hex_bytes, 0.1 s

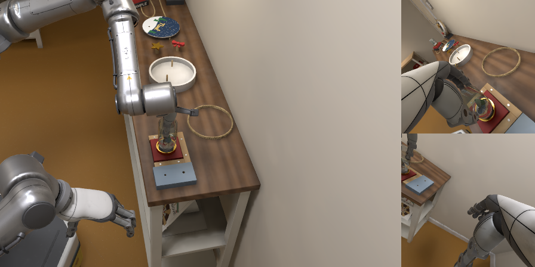R -154 791 448, 0 100 0, 98 0 19, 104, tips 9 -10 133, 25 112 135, 7 113 135, -11 113 131. L -26 867 832, 0 100 0, -2 0 -100, 50, tips 13 -17 134, 26 -83 135, 7 -84 135, -11 -46 60. Camera 995, 6 73 68, 100 -8 0

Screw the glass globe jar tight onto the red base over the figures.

800800800800800800000800800800800800800800800800800800800803801833800800800A7380080C800800800800800800800800800800
